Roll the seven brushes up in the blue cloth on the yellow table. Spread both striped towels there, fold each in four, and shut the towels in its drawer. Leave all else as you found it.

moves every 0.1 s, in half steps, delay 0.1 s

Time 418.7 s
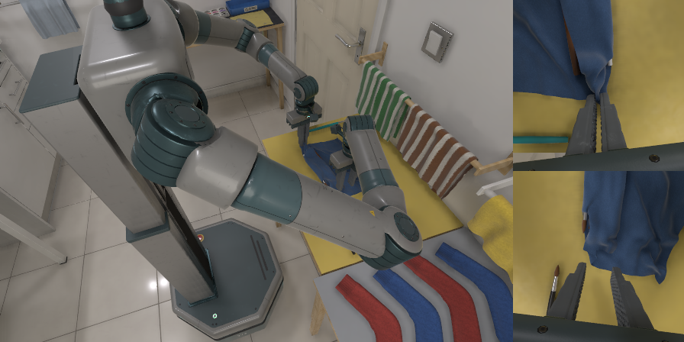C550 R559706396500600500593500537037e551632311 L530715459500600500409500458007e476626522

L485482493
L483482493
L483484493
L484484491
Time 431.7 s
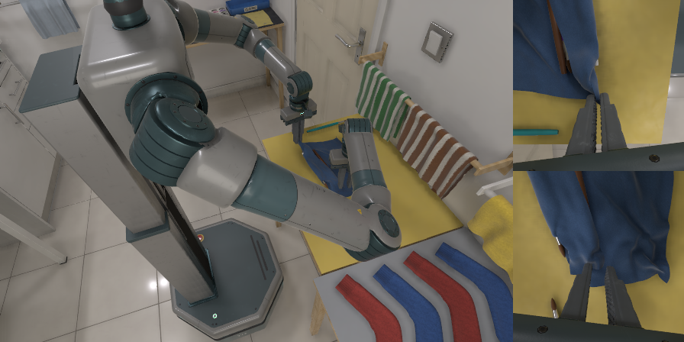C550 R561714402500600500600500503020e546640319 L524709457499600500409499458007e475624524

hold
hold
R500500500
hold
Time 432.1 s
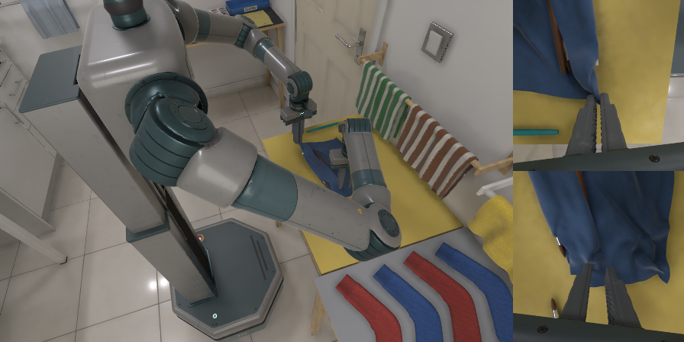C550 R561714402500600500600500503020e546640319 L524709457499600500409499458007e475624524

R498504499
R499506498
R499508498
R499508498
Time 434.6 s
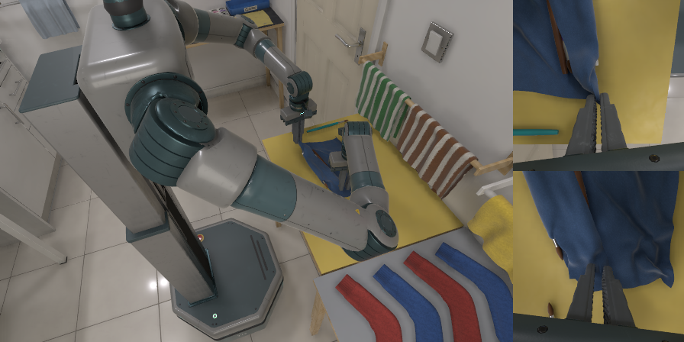C550 R561717402500600500600500503012e545641319 L524709457499600500409499458007e475624524

hold
hold
hold
R498498499500500500497
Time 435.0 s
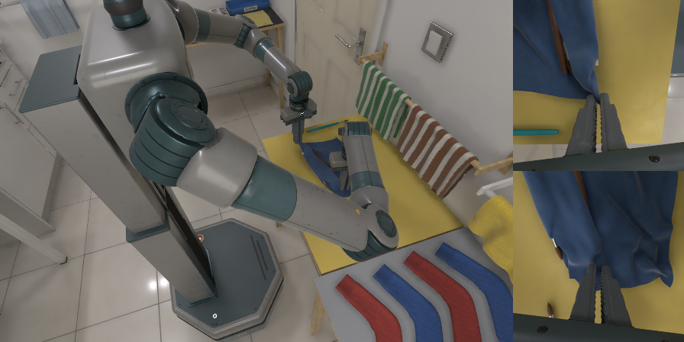C550 R561717402501600500600499503008e545641319 L524709457499600500409499458007e475624524

hold
hold
R500498500
hold
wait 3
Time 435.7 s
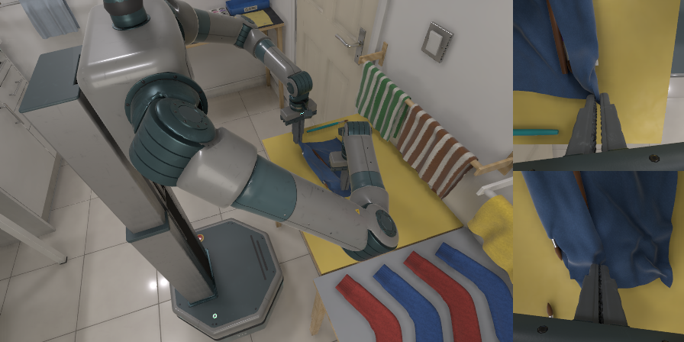C550 R562717402501600500600499503002e545641319 L524709457499600500409499458007e475624524

hold
R499498498
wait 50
R498494499
R498490499502498501500
R499484498502496501500 L496498499
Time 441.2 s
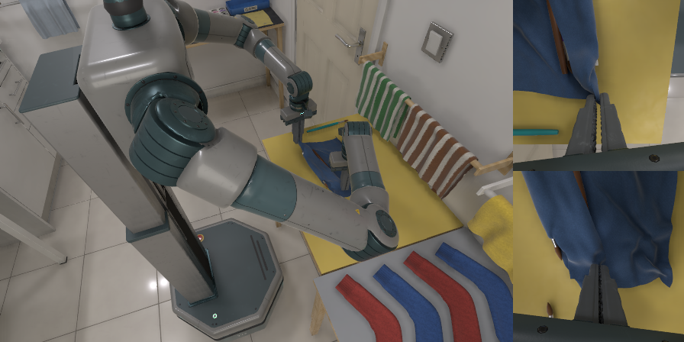C550 R562717402501600500600499504002e545641319 L524709457499600500409499458007e475624524

R497480497500494500500 L496500499
R495478496500492500500
R491476495500492500500 L496500499
R489476495500492500500 L496500501
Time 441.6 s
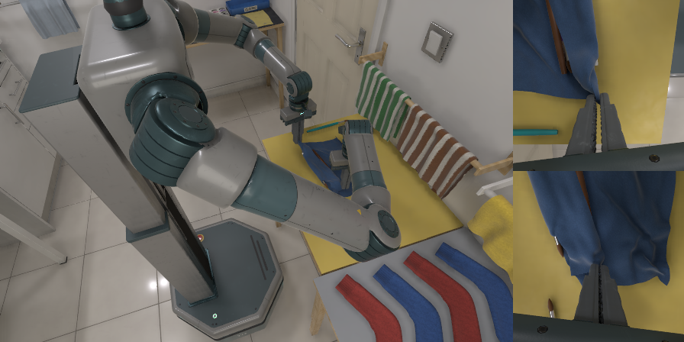C550 R561715402500600500600499506002e546640318 L524709457499600500409499458007e475624524

R486476492500490500500 L494500500
R484476491500490500500
R481478488500490500500 L494500498
R479480487499490502500 L494500498
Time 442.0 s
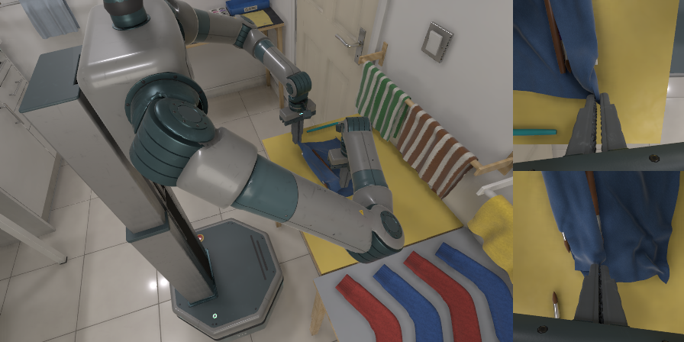C550 R560711401501600500599499511002e547638317 L523709457499600500409499458007e475624524

R477482487499488502500 L494500498
R475482486499488502500 L494500498
R473484486500488500500 L494500498
R473484486500490500500 L494500500
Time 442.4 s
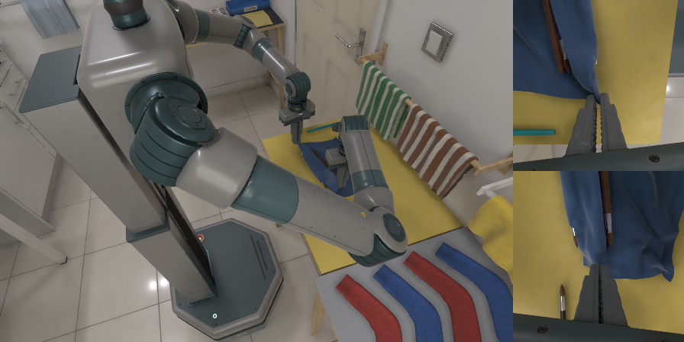C550 R557708399500600500599500517002e547637315 L523709457499600500409500458007e474624524

R475486486500490500500 L494500500
R476486489499490502500
R478486489499490502500 L496500499
R480486490500492500500 L496500499
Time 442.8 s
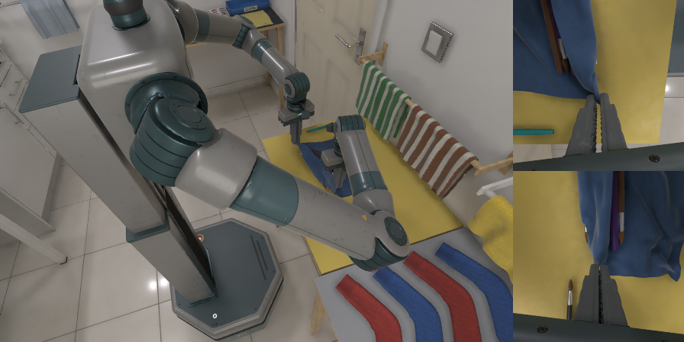C550 R553706397500600500597500522002e547637312 L522710457499600500409500458007e474624524

R482488490500492500500 L496500499
R484488491 L496500499
R488490492500494500500 L496500499
R491492495
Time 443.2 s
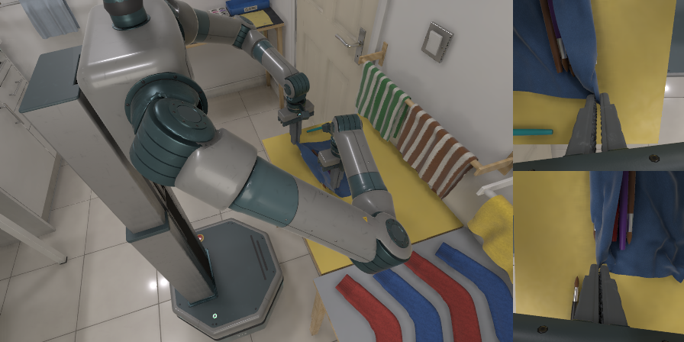C550 R550704396500600500596500527002e547636311 L522710457499600500409500458007e474624525

R495494496
hold
hold
hold
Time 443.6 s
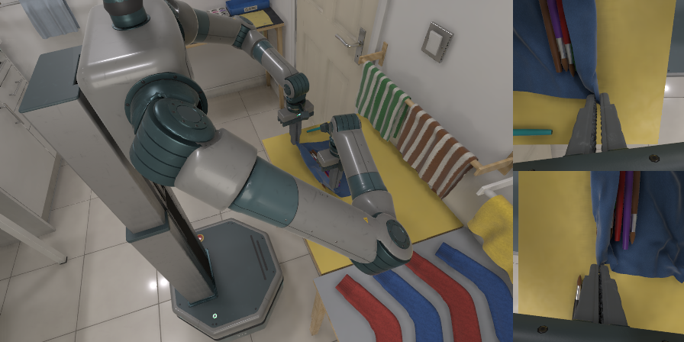C550 R549704395500600500596500528002e548636310 L522710457499600500409500458007e474624525

hold
hold
hold
hold
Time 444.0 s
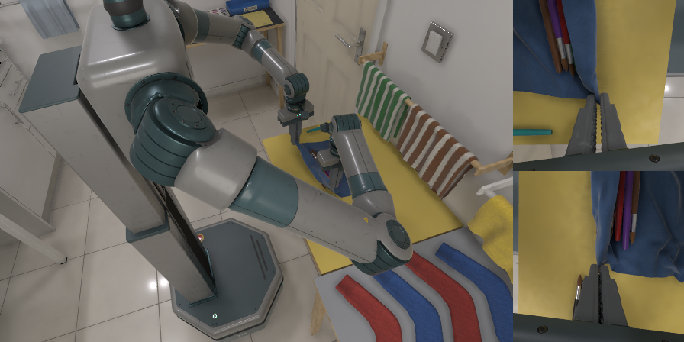C550 R549704395500600500596500528002e548636310 L522710457499600500409499458007e474624525

hold
R494498498 L496498499
R490498497 L494498498
R487500496 L492498498500502500500
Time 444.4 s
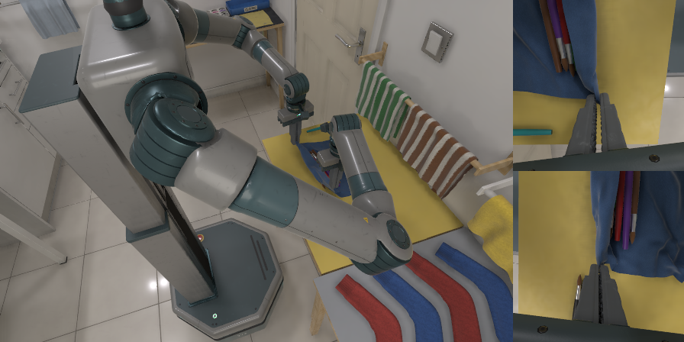C550 R549704395500600500596500528002e548636310 L522710457499600500409499458007e473624525

R483500495 L493498496
R481500494 L491500495
R479502494 L491502495500502500500
R478502491 L490502497
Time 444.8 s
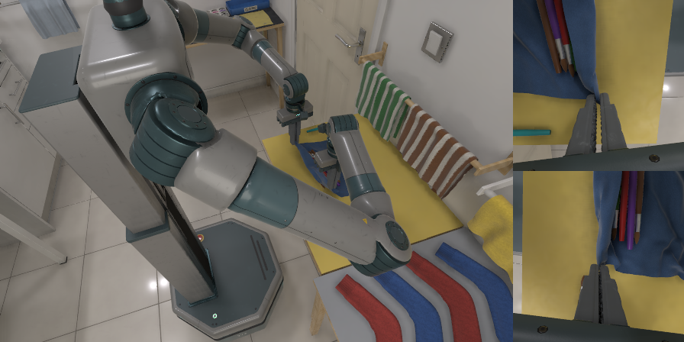C550 R547704395500600500596500528002e547637310 L521710457499600500409499459007e473625525

R478504491 L490504497500504500500
R476504491 L490504497
R476506491 L490506497500504500500
R474508490 L490506497
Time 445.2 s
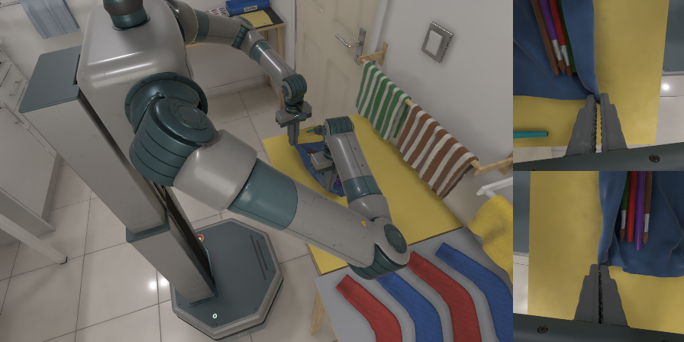C550 R544704394500600500596500528002e546638309 L519711457499600500408499460007e473625525

R474510490 L492506498501504498500
R471512491 L492506498
R471512491 L492506498501504498500
R473514492 L490508497500504500500
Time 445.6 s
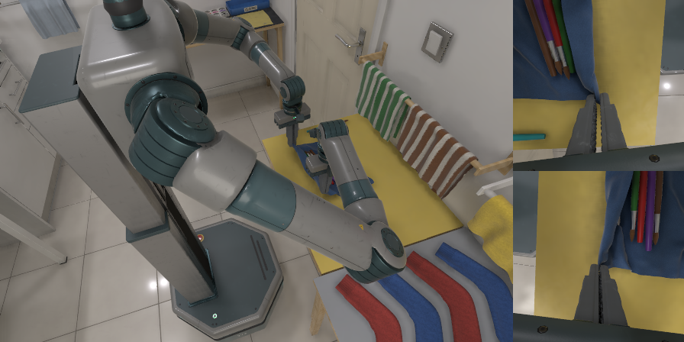C550 R540706392500600500596500528002e544639308 L518712456500600500408500462007e472626525

R476514491 L490508497500504500500
R476516491 L492508498500504500500
R476518491 L492508498
R478518491 L492508498500504500500
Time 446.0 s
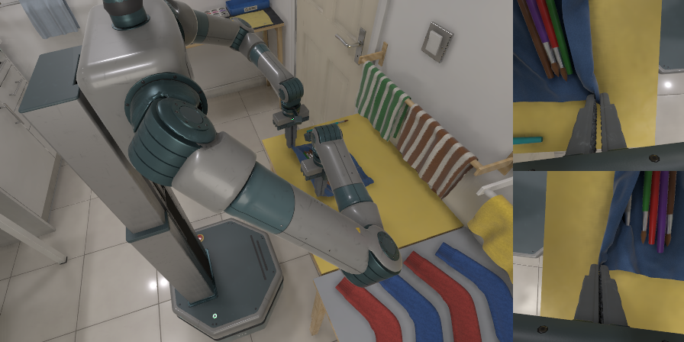C550 R536708391500600500596500528002e543641306 L517714456500600500407500464007e471626525

R480518492 L492508498
R481518492 L492508498
R481520492 L492508498500502500500
R485518493 L492506498500504500500
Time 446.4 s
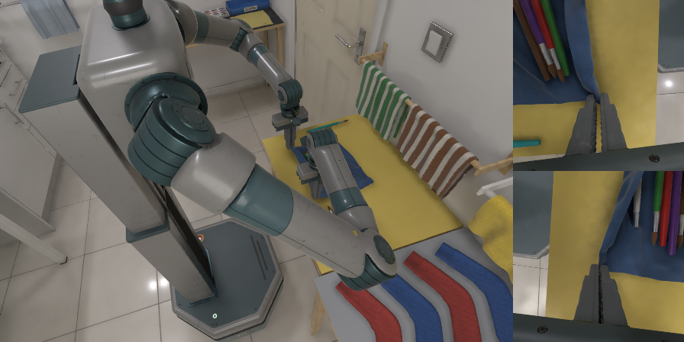C550 R533711390500600500596500528002e541643305 L516715456500600500406500465007e471627525

R489518495 L492506498
R491516495 L492504498
R493516496 L492504498
R494514498 L494502498501502498500
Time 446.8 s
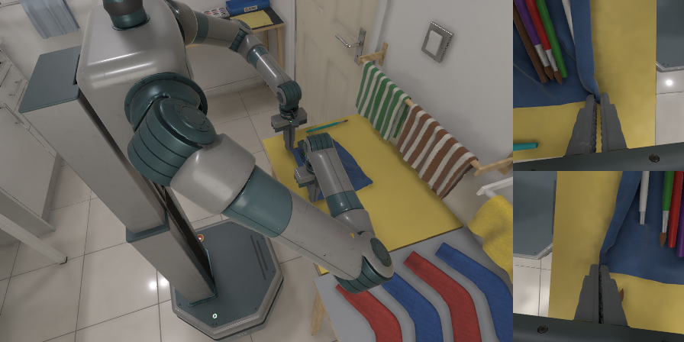C550 R531715389500600500596500528002e539645305 L515716456500600500406500467007e470627524

R496512499 L494502498
R496508499
hold
hold
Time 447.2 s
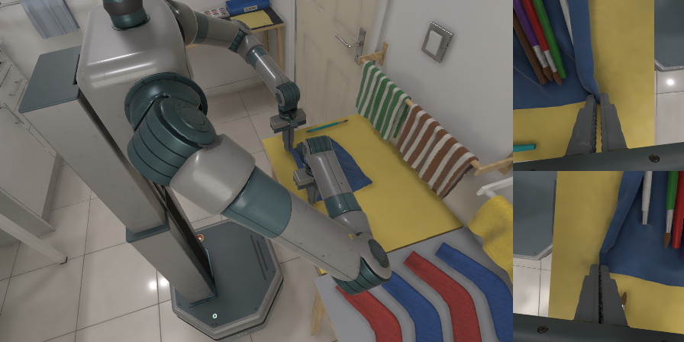C550 R531717389500600500596500528002e539645305 L515717455500600500405500468007e470628524

hold
R499500498500498500518
hold
hold
